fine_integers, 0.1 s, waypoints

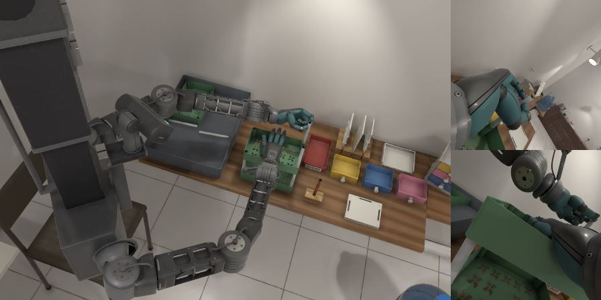R 718 138 112, 33 40 -85, 55 65 52, 30, tips 55 104 75, 27 144 96, 4 153 102, -18 147 96. L 843 94 275, 35 -94 -5, -94 -35 0, 0, tips 15 -36 106, 19 -56 108, 6 -45 63, -10 -43 56. Base. Camera 61 -747 1500, 28 55 -79, 92 -38 6
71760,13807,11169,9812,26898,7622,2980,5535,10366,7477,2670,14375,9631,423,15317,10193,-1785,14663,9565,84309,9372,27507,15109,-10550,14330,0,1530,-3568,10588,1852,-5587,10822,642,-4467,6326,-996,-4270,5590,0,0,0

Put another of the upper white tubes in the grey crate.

71092,13647,8479,9772,26927,7780,1547,5540,10362,7479,2669,13367,10642,424,15220,10304,-1688,13956,10274,83987,9274,28480,15087,-10598,14312,0,1946,-5029,9775,2153,-4147,9882,641,-4445,6386,-993,-4249,5599,4,-4,-6
